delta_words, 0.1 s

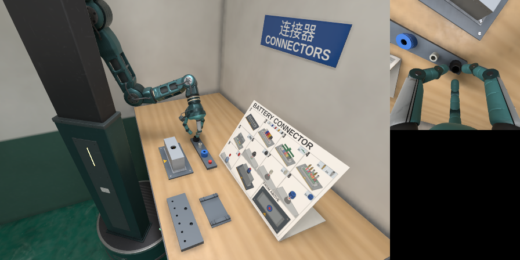R -9 565 809, 0 100 -1, -33 1 94, 32, tips 0 -24 153, 21 12 153, -21 12 153. Base. Camera 1432, -1 56 83, 100 2 0

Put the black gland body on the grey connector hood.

R right 1 down 7 away 2 ccw 1 open 1t500500500i500500500m499500500 B500500500
